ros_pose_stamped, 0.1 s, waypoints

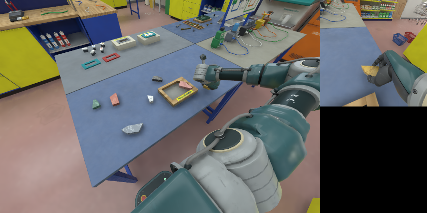R 365 -617 54, 38 -30 -87, -61 -79 1, 19, tips 15 23 124, 15 70 125, 6 44 64, -9 41 58, -21 41 52. Base. Camera 111 -50 545, 48 -35 -81, -59 -81 0
pose: {position: {x: 0.3645, y: -0.6168, z: 0.0538}, orientation: {x: 0.917, y: -0.310, z: 0.236, w: 0.083}}
gripper: {position: 0.0192}
thumb: {thumb_x: 0.0150, thumb_y: 0.0229, thumb_z: 0.1243}
index: {index_x: 0.0146, index_y: 0.0698, index_z: 0.1254}
middle: {middle_x: 0.0065, middle_y: 0.0444, middle_z: 0.0640}
ring: {ring_x: -0.0094, ring_y: 0.0406, ring_z: 0.0576}
little: {little_x: -0.0213, little_y: 0.0406, little_z: 0.0517}
base: {forward: 0.0000, left: 0.0000, turn_left: 0.000}

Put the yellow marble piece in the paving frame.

pose: {position: {x: 0.3829, y: -0.5971, z: 0.0620}, orientation: {x: 0.949, y: -0.193, z: 0.245, w: 0.048}}
gripper: {position: 0.0052}
thumb: {thumb_x: 0.0161, thumb_y: 0.0376, thumb_z: 0.1212}
index: {index_x: 0.0174, index_y: 0.0548, index_z: 0.1214}
middle: {middle_x: 0.0065, middle_y: 0.0452, middle_z: 0.0624}
ring: {ring_x: -0.0104, ring_y: 0.0416, ring_z: 0.0566}
little: {little_x: -0.0213, little_y: 0.0416, little_z: 0.0507}
base: {forward: -0.0002, left: -0.0009, turn_left: 0.000}
